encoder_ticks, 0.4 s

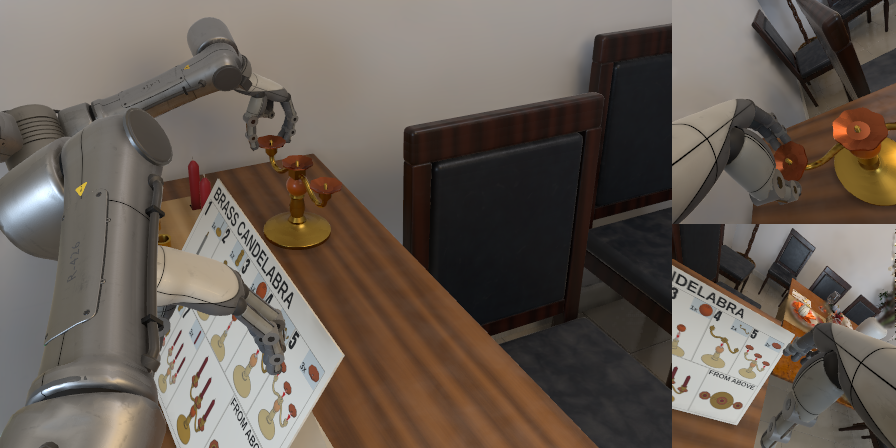R joints 68 57 -47 129 -122 98 -104, 511 -136 289, 1 0 -100, 100 0 1, 104, tips 9 -10 133, 25 112 135, 7 113 135, -11 113 131. L joints 32 44 2 76 26 -78 24, 707 608 159, 0 0 -100, -90 -45 0, 52, tips 13 -16 134, 26 -84 136, 7 -84 136, -11 -46 63. Torso joints 768. Base. Camera 481 -720 806, 22 82 -53, 97 -25 2
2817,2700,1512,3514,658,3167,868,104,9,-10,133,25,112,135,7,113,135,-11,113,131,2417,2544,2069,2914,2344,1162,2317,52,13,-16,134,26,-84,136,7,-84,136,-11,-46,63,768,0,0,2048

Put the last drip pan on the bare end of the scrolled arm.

2817,2700,1512,3514,658,3167,868,104,9,-10,133,25,112,135,7,113,135,-11,113,131,2417,2544,2069,2914,2344,1162,2317,56,13,-15,134,26,-87,135,7,-87,136,-11,-46,63,768,0,0,2048
